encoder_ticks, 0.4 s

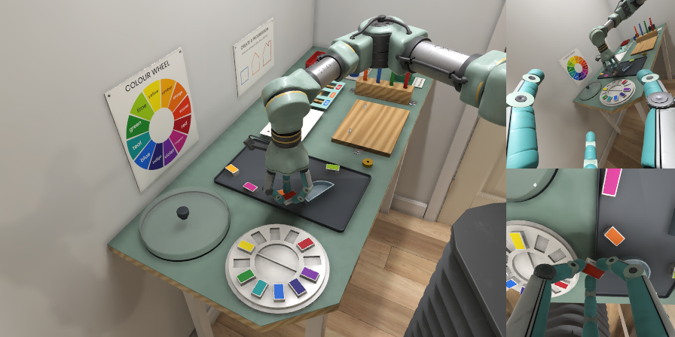R joints 85 66 -92 111 -123 101 -16, 429 -353 870, -2 4 -100, -87 -49 0, 20, tips 0 -18 146, 16 9 146, -16 9 146. L joints 22 40 -7 125 -92 68 -147, 425 107 1050, 23 -97 -7, -97 -22 -4, 142, tips 0 82 147, 71 -41 147, -71 -41 147. Torso joints 329. Base. Camera 476 229 1460, 4 -75 -66, -100 0 -6
3010,2798,1006,3314,645,3197,1871,20,0,-18,146,16,9,146,-16,9,146,2298,2498,1965,3469,1002,2827,376,142,0,82,147,71,-41,147,-71,-41,147,329,0,0,2048

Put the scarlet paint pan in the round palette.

3013,2708,992,3352,665,3172,1688,6,0,-12,143,6,4,141,-6,4,141,2297,2498,1965,3470,1002,2827,376,142,0,82,147,71,-41,147,-71,-41,147,329,0,0,2048
